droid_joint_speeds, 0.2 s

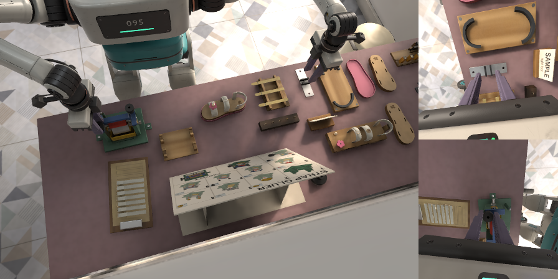R joints 142 34 -129 115 -53 72 155, 384 -160 137, 1 0 -100, -100 9 -1, 27. L joints 97 109 -86 105 -89 101 -90, 261 582 65, 0 0 -100, 100 8 0, 38. Torso joints 231. Base. Camera 776 85 999, -32 9 -94, 16 99 4

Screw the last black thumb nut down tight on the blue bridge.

[-0.01, 0.00, 0.02, 0.01, -0.01, 0.01, -0.06, 0.85, -0.02, 0.01, -0.03, 0.01, -0.01, -0.05, 0.00, 0.70, 0.000, 0.000, 0.000, 0.00]
